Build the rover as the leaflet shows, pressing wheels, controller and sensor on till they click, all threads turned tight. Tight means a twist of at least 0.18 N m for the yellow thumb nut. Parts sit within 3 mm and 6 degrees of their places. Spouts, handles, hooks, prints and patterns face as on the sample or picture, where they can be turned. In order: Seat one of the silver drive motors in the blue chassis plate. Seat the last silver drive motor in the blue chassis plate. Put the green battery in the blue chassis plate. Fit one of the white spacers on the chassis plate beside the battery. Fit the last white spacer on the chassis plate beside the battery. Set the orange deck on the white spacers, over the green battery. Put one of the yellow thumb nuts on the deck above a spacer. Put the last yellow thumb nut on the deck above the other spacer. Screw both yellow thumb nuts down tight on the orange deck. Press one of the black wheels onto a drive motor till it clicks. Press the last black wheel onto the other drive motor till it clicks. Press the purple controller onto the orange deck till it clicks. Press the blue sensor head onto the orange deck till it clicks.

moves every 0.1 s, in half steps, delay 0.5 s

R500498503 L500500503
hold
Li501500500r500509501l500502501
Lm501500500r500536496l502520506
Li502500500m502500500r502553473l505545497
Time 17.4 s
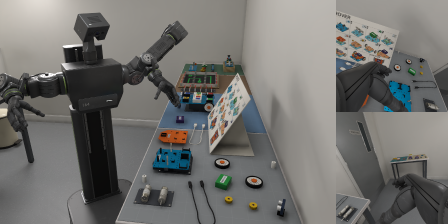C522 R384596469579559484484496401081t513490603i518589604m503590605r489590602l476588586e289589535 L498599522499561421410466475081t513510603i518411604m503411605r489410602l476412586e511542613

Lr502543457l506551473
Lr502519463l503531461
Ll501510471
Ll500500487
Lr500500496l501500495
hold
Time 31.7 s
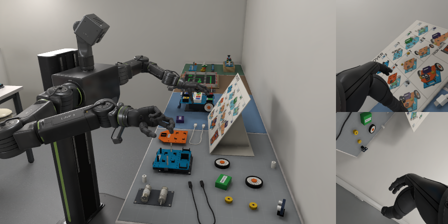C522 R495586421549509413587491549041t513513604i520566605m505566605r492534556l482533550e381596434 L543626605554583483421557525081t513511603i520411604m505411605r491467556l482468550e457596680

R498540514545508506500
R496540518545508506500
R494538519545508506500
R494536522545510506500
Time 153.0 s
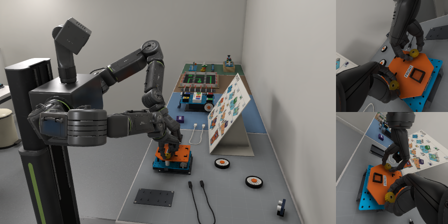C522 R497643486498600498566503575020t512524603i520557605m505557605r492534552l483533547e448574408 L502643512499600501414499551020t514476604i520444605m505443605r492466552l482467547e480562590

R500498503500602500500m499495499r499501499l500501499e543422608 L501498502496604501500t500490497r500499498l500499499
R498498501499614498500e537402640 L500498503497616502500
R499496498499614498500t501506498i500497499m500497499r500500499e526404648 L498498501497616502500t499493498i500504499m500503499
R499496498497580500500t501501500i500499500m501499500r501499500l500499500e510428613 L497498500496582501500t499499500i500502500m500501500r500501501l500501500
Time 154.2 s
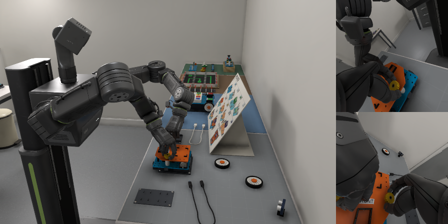C522 R498643487500600501577501436024t512521604i520557605m506558605r493534549l482533543e461556442 L502643512500600500548500587023t514478605i519443605m505442604r492467549l482467544e485587597

Rr499501504 Li500499500m500499501r500500504l500500503
Rr500501503l500500501 L498498497
Rr500501503l500500501
Rl500500501 Lr499500502l500500501
Rl500500501 Lt499500500l500500501
Rl501500501 Ll500500501
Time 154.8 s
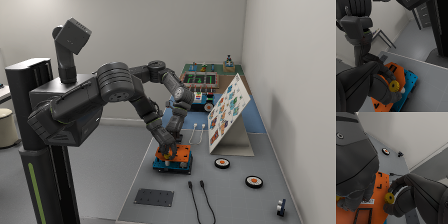C522 R498643487499600501577501436028t512519604i520560605m506560605r492533551l482533546e461556442 L502643512500600500548500588028t513481605i520441605m506440605r492466551l482467545e485587597

Rl501500501 Ll500500501
Rl500500501 Ll500500501
R499498498500468500500l500500502e490492483 L497498500500468500500l500500502
R499498498502424499500 L497500500502422499500
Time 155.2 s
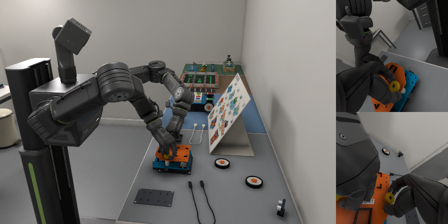C522 R498643487499600501577501436028t512519604i520560605m506560605r492534555l482533547e461556442 L502643512500600500548500588029t513481605i520440605m506440605r492467554l482467547e485587597

R496498498502394499500 L497498500502394499500
R493498498502388499500e463520400 L494498499500388500500
R496500498500392500500e466546391 L493496498497394500500
R498500497500394500500e465558394 L493498498498396501500e488452497
R499500498502394499500e464560405 L496498498498396501500e500500497
R499500498502394499500e465552424 L499498498497396500500
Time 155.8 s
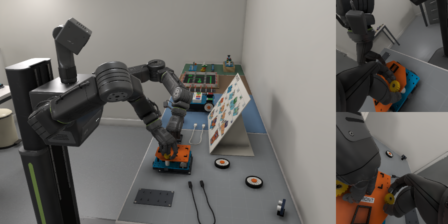C522 R498643487499600501583501444028t512519604i520560605m506560605r492534555l482533549e459555439 L502643512500600500540500592029t512482605i520440605m506440605r491466555l482467550e483585600

R497500500502398499500 L502496499496396498500
R499498498502402499500e484514475 L500494497498400497500
R502496499503402498500e496546471 L500496497498400497500e525490434
R503496500503400498500m499501500e506592465 L499498498500398497500e524466409
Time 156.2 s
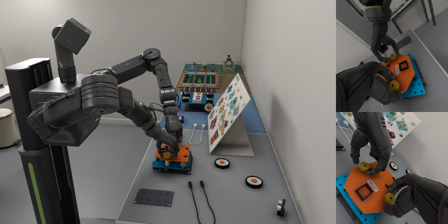C522 R498643487498600500599502513028t512519604i520560605m506560605r492534555l482533550e453560422 L501643512500600502469498595029t512482605i520440605m506440605r491466555l482467550e479572602

R500498500503394500500 L499498498502394499500e516436385
R499498498503384500500 L499500498503384500500e502410359
R496498501503376500500t501501500i500498500m500498500 L498498501502378499500t500497500i500501500m500502500e482400343
R495498504504406499500t501504500i500495500m500496500 L500498503502406499500t500498500i501500500m500501500e475420374
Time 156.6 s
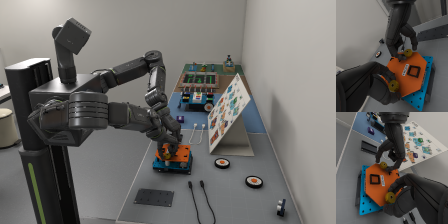C522 R497643486498600498574503568028t512519604i520560605m506560605r492534555l482533550e448566412 L501643512499600500420499560029t512482605i520440605m506440605r491466555l482467550e482575599

R496498505504454499500m500496500 L500496503502452496500t501493499i500502500m500503499r500500499l501500499e475444424
R498498504502524499500t500499500i500499500m500501500 L500498503502522499500t501489497i500505499m500506498r500500497l501500498e479462488
R498500501499580498500t500502499i500499499m500499499l500500499 L500498503500580500500t501488497i499506499m500506498
R498498501497610500500t500506499i499497499m500498499r500500497l500500498 L498498504500610500500m500506499l501500498e495506596
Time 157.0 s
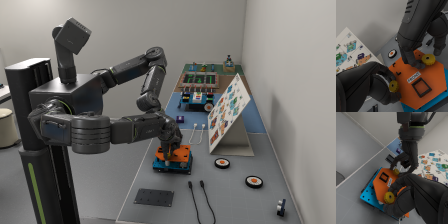C522 R498643486499600498522502598029t512519604i520560605m505561605r492534555l482533550e450581408 L501643512499600499400499503029t512482605i520440605m506440605r491466555l482467550e485567581

R497498502500614500500t501508499m500497499l501500498 L497498502500614500500r500500498l501500498e500532617
R497498502502610499500t501507499i499496499m500496499l501500498e479422506 L498498501500612500500i500504499r500500498e501550622
R495498504503606500500t501507498i499495499r500500498l501501498e491468502 L498498501500608500500t499491498r500500498l500500498e498560617
R497498502502606499500t501509498i499493499m500495499r500500498e504508502 L498498501499608498500r500500498l500500498e494560602
